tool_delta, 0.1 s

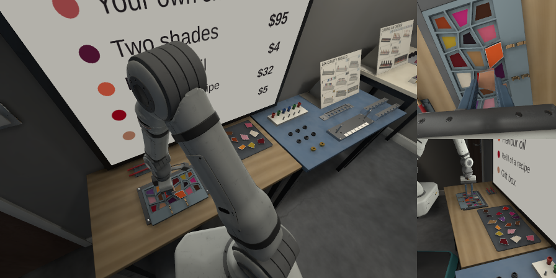R -171 712 353, 0 100 1, 32 1 -95, 29. Base. Camera 774, 0 74 67, 100 0 0

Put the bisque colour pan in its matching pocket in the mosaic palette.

R459530506499500487471 B500500500
